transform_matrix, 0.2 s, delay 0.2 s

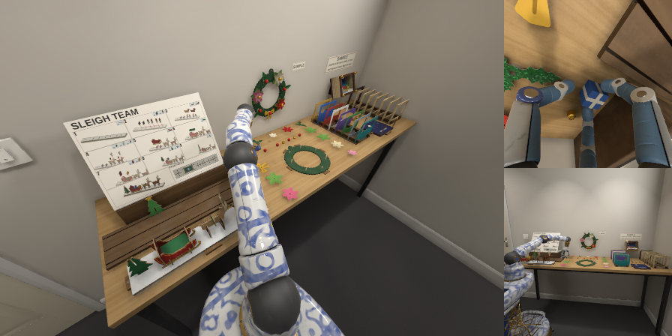R 597 -264 24, 0 24 -97, 1 97 24, 43, tips 0 -30 147, 25 15 147, -25 14 147. Base. Head -38 42. Camera 6 99 613, 59 -46 -67, -61 -79 0
matrix: -1.000 0.008 0.001 0.597 0.009 0.971 0.241 -0.264 0.001 0.241 -0.971 0.024; gripper: 0.043; thumb: 0.000 -0.030 0.147; index: 0.025 0.015 0.147; middle: -0.025 0.014 0.147
base: 0.000 0.000 0.000
head: -0.661 0.734

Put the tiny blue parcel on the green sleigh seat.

matrix: -1.000 0.009 -0.004 0.597 0.008 0.993 0.118 -0.261 0.005 0.118 -0.993 0.023; gripper: 0.049; thumb: 0.000 -0.032 0.147; index: 0.028 0.017 0.147; middle: -0.028 0.016 0.147
head: -0.660 0.735
